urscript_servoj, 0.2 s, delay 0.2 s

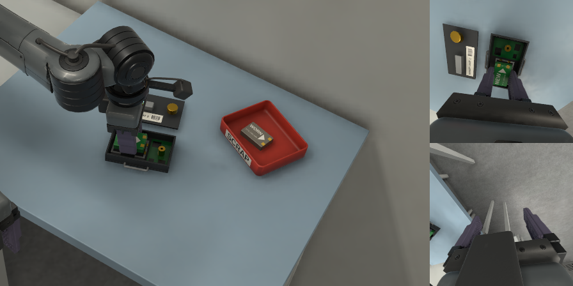R joints 17 -6 -53 93 30 -110 24, 385 69 148, 0 0 -100, 0 -100 0, 94. L joints -11 6 10 101 68 -91 136, 303 434 34, 0 12 -99, 54 -84 -11, 33. Torso joints 548. Base. Camera 835 -160 975, -34 56 -76, 75 64 13
servoj([0.2943, -0.1007, -0.9217, 1.6162, 0.5278, -1.9198, 0.4127]) # right
rq_move(0) # right
servoj([-0.1964, 0.1092, 0.1695, 1.7710, 1.1821, -1.5874, 2.3793]) # left
rq_move(166) # left
set_torso([0.548])
set_base([0.000, 0.000, 0.0000])

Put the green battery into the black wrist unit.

servoj([0.2945, -0.0995, -0.9209, 1.6173, 0.5275, -1.9201, 0.4120]) # right
servoj([-0.1669, 0.0972, 0.2040, 1.7276, 1.1623, -1.6378, 2.3558]) # left
rq_move(253) # left
